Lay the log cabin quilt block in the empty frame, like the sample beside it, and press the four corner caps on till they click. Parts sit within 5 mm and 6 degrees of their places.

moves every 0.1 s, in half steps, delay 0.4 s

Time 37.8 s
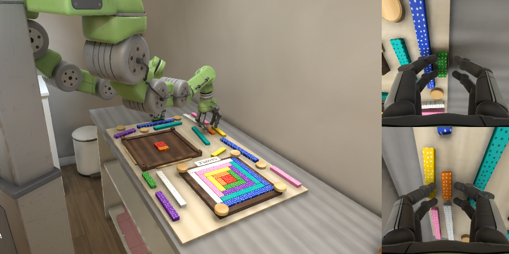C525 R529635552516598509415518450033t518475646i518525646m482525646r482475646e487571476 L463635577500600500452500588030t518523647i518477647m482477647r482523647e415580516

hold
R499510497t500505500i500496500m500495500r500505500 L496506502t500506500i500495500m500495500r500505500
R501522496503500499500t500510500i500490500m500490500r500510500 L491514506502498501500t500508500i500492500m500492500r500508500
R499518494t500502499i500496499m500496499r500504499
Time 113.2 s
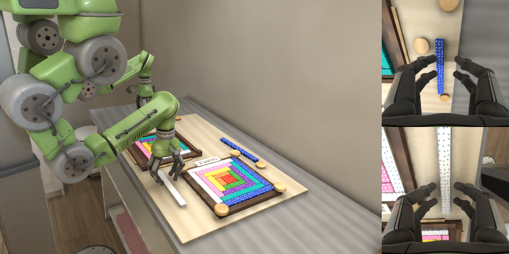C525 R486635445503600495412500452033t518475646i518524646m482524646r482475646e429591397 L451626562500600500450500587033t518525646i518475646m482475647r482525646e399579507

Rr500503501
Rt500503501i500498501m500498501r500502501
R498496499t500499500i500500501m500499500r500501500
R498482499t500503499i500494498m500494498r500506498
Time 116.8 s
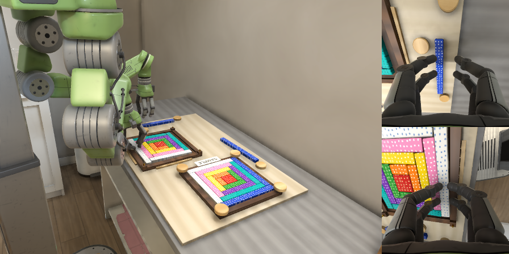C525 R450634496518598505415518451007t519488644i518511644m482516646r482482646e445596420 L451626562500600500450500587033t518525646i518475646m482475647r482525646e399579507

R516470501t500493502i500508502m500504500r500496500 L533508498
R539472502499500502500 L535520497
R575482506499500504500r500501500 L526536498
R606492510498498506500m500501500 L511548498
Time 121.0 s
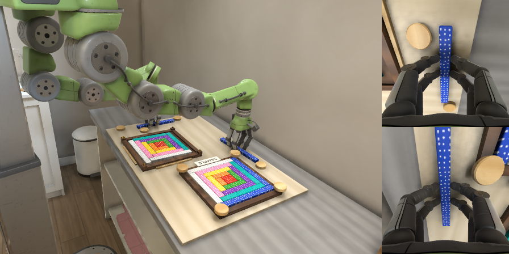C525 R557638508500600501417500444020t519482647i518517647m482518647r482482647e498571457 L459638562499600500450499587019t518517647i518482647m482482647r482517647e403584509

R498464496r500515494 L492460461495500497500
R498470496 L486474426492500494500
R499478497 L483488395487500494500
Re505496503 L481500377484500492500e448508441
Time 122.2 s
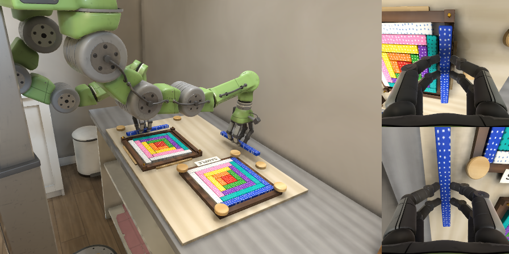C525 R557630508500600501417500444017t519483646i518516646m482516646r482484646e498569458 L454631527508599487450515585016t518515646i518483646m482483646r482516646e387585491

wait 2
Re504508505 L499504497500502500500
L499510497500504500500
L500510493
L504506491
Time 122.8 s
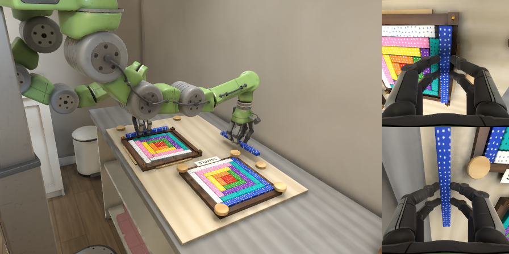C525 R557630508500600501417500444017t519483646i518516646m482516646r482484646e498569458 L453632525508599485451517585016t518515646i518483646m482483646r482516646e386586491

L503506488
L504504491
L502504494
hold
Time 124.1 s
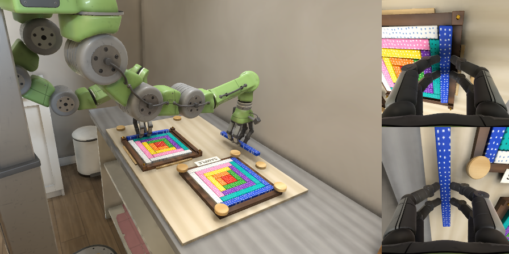C525 R558630508500600501417500444016t519483646i518516646m482516646r482484646e499571458 L455634523508599485452517586016t518515646i518483646m482483646r482516646e386588491

R497480498 Lt500501499i500498500m500497500r500501499
R498484499498500499500 Lt500502499i500497500m500497500r500502499
R498488499 L499496497503500502500t500508500i500492500m500491501r500508500
L499484497509500504500t500511500i500490500m500486501r500513500
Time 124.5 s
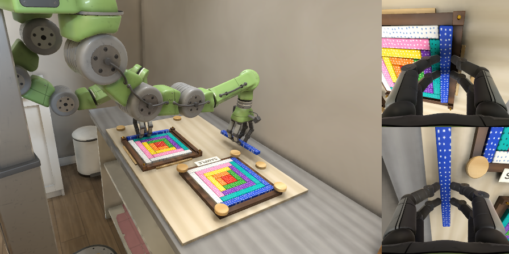C525 R557629508500600501417500444016t519484645i518516646m482516646r482484646e499570458 L455634523508599485451517586018t518517647i518483646m482483646r482517647e387588491

L499470497514500507500t500508501m500489501r500510501
L499460497518500509500m500496500r500505500
L499460497518500509500
L499468497514500507500i500500501m500501500r500499500e507488500
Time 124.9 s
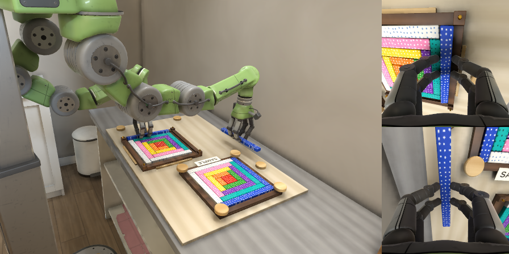C525 R557626508500600500417500444016t519484645i518516646m482516646r482484646e498569458 L455634523508598484451517585026t518521646i518479646m482480646r482520646e387588491

L498480499509500504500e507496500
L498490499e504498501
Le502498501
Rm500487495r500516493
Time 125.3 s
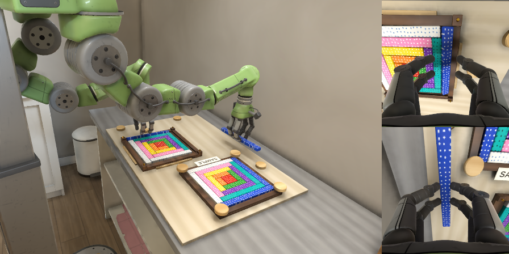C525 R557625508500600500417500444016t519484645i518516646m482516646r482484646e498569458 L455627523502600496450505587042t518529647i518471646m482470646r482530646e387584490

hold
hold
hold
L498500499
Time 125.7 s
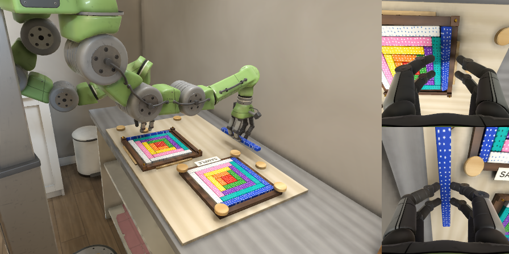C525 R557625508500600500417500444016t519484645i518516646m482516646r482484646e498569458 L455625523500600500450500587042t518529647i518471647m482471646r482529647e388583490

hold
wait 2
B500500491
B500499475
B500498457
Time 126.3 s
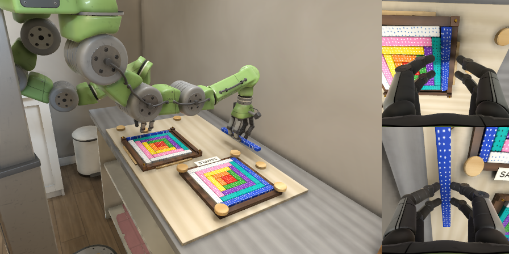C525 R557625508500600500417500444016t519484645i518517646m482517646r482484645e498569458 L455625523500600500450500587042t518529647i518471647m482471646r482529647e388583490

B499498447
B499498449
B499499462
B500499482
L496500502
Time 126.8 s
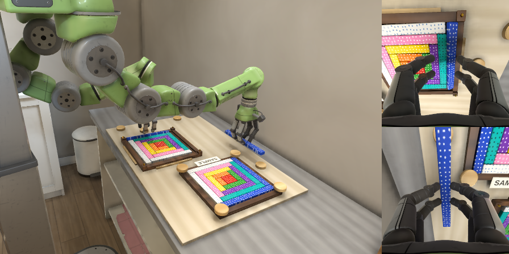C525 R562625498500600499414500449016t519484645i518517646m482517646r482484645e500569451 L460625519501600500456501590042t518529647i518471647m482471646r482529647e391583490

L496500502500500500500
hold
hold
hold
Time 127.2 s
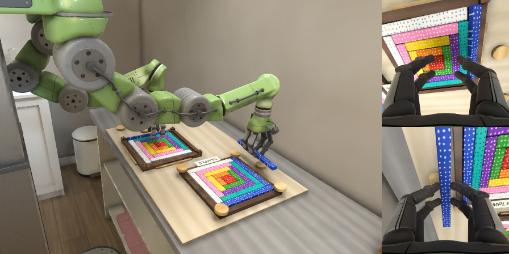C525 R568625478500600500409500459016t519484645i518517646m482517646r482484645e501569439 L469625510500600500466500594042t518529647i518471647m482471646r482529647e398583490

R482498505 L503498514
R463498519499498502500 L509498537e521506512
R431498539497498505500 L518500571500502500500e541506525
R406498555496496507500 L525500600e554498538
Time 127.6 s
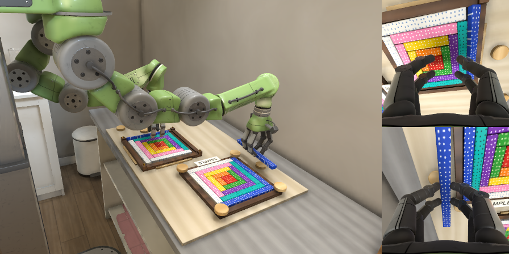C525 R568625479500600500409500459016t519484645i518517646m482517646r482484645e501569440 L469625511500600500466500594042t518529647i518471647m482471646r482529647e398583490

R386498564496496507500 L532498619500504500500
R379500567496496507500 L533498625
R377500567496496509500 L533498627501504498500
R378498568496496509500 L533496627
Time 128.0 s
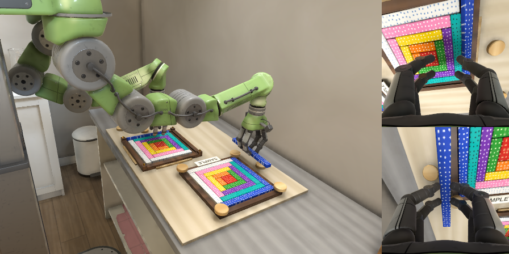C525 R563625481500600499409499458016t519484645i518517646m482517646r482484645e497571441 L471625515500600500466500594042t518529647i518471647m482471646r482529647e402584492

R378498568496496509500e474502521 L533498627504504498500e560470576
R378500568496496509500 L533498627e560466580
R379500567496494509500 L534500626503504499500
R384504563496494509500 L533504620
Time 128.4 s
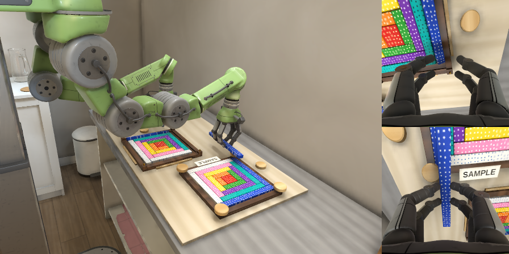C525 R541625494495600496410494456016t519484645i518517646m482517646r482484645e485574446 L477625539499600499468501595042t518529647i518471647m482471646r482529647e415581504

R407512551497496508500 L527520597502502497500
R434526535498498506500 L518540567
R463530516 L508548534
R486524503 L505542511
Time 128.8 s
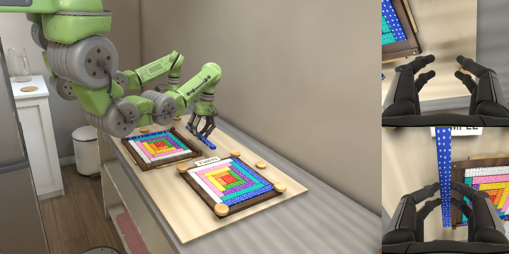C525 R513626510489599493413487453016t519484645i518517646m482517646r482484645e475576452 L485626569499600499470501596042t518529647i518471647m482471646r482529647e427574520

R498512496 L502526497
hold
hold
hold
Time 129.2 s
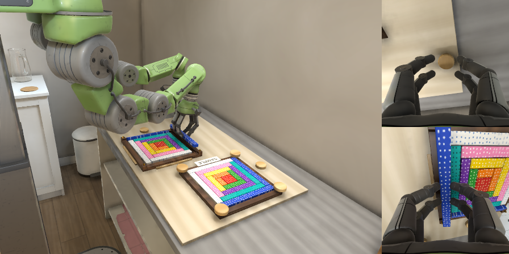C525 R498630519486599491414483451016t519484645i518517646m482517646r482484645e470577457 L489632585499600499471501596042t518529647i518471647m482471646r482529647e434571531

hold
hold
R501500496
R502498494 L501496496
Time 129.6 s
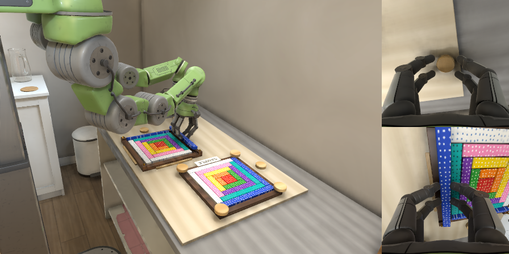C525 R498632519485599491414483451016t519484645i518517646m482517646r482484645e470579457 L490636585500600500471500596042t518529647i518471647m482471646r482529647e434573531

hold
hold
hold
R499506497
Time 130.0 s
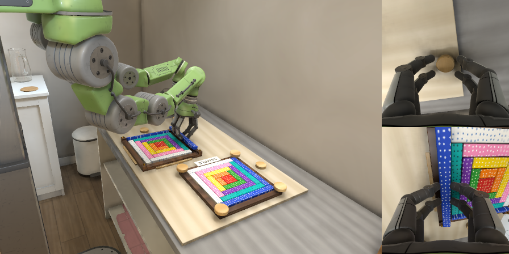C525 R498632519485599491414483451016t519484645i518517646m482517646r482484645e470579457 L490636585500600500471500596042t518529647i518471647m482471646r482529647e434573531

R498510499499500502500
R495510497
R493506496
R491506492
R491504492
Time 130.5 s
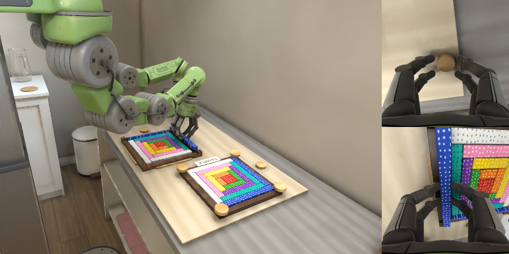C525 R498632519485599491414483451016t519484645i518517646m482517646r482484645e470579456 L490636585500600500471500596042t518529647i518471647m482471646r482529647e434573531

hold
R497500493
hold
hold
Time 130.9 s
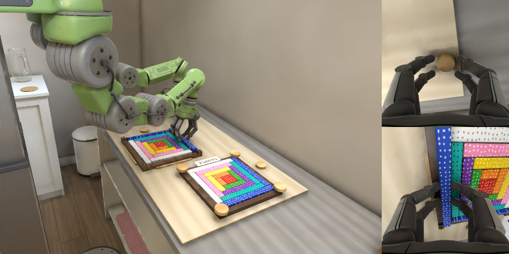C525 R497634518485598491414482452016t519484645i518517646m482517646r482485645e470580456 L490636585500600500471500596042t518529647i518471647m482471646r482529647e434573531

hold
R499500497t500507498i500490497m500490497r500511496 L498510499502502501500t500497500i500504500m500502500r500497500
R501500498501498498500t500502499i500496499m500497499r500504499 L498520499t500491500i500506500m500508500r500492500
Rt500499500i500501500m500501500r500499500 L497516498t500494500m500511500r500490500
R501500496501500498500t500499500i500501500m500501500r500499500 L498504499t500494500i500506500m500505500r500495500
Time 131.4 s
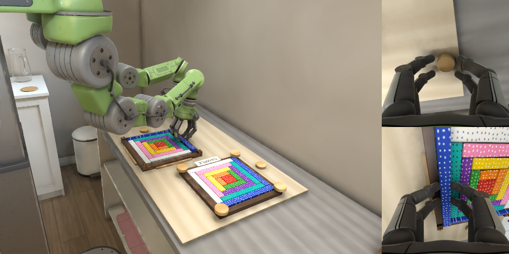C525 R497634518485598491414482452016t519484645i518517646m482517646r482485645e469580456 L490636585500600500471500596042t518529647i518471647m482471646r482529647e434573531

Rt500498500i500502500m500502500r500499500 Lt500496500i500506500m500505500r500496500
R499498497t500498500i500502500m500503500r500498500 Lt500490496i500515495m500512495r500487495
R499484497t500495500i500506500m500506500r500495500 Lt500482492i500526489m500526489r500475489
R499466497i500507500m500506500r500494500 L499496497t500482492i500525488m500526488r500475488
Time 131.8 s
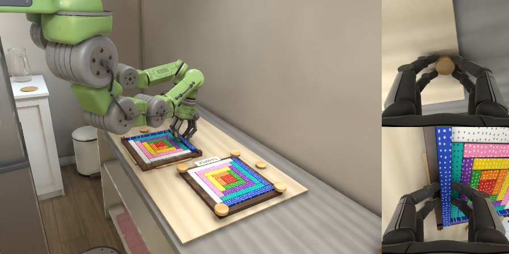C525 R497634518485598491415483451019t519483645i518518646m482518646r482483646e469580456 L490639585500600500472500596029t518522647i518477647m482479647r482521647e434574531

R503456495501500498500t500496501m500504501 L498478496t499491497i500514495m500514495r500486495
R509458489502500497500i500502501r500497501 L498456492t499493498i500512496m500511496r500487496
R519472482506500492500t500498501 L497444479500508500500i500511496r500488496
R525488476508500488500 L495448456500516500500i500510497m500510497r500488496
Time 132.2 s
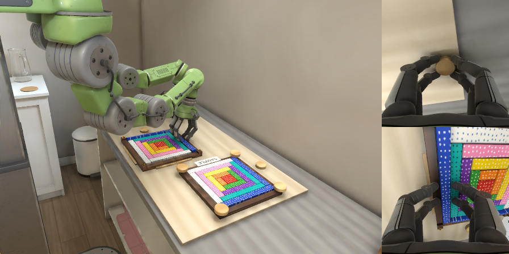C525 R497633518486599491414483451027t519479646i518521646m482522646r482479646e469580456 L490639585500600500472500596018t519517645i518482646m482483645r482517645e434574531

R530498472509500487500 L491468420500530500500
R530498472509500487500 L487486389500544500500i500511496m500511496r500487495
R525498476506500487500 L485498366499554502500i500512495
R518498483505500489500 L487500364499554502500
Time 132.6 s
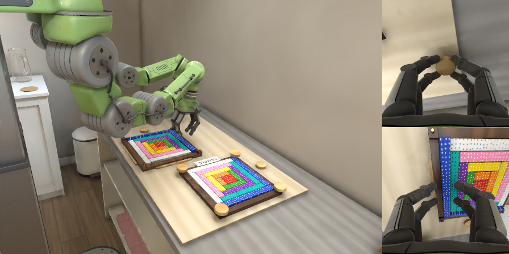C525 R500626516490599494414488451033t519475647i518525647m482525647r482475647e469578454 L489631583500600500475500597019t520517646i518482646m482483645r482518646e433572530

R509500489 L488506387499544502500t499493497i501511496m501510496r501488496
L491512420497532501500i501510496
L494514455497518501500
L498510482497508501500t499496499i501506498m501506498r501493498
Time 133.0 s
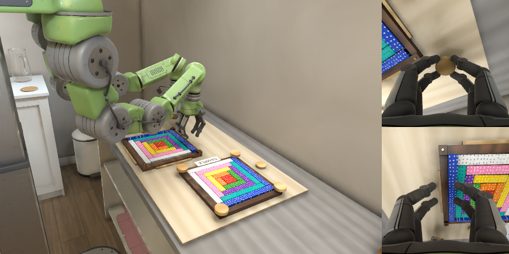C525 R505626512497600499413497450034t519475647i518525647m482525647r482475647e468582448 L488628564500600501501499600019t520517646i518482646m482483645r482518646e427577517

R500498500 Li501507498m501508498r501491497
L499500497t499495498i501508497m501509497r501490496
Li501508497m501509497r501490496
Li501508498m501508497r501491497
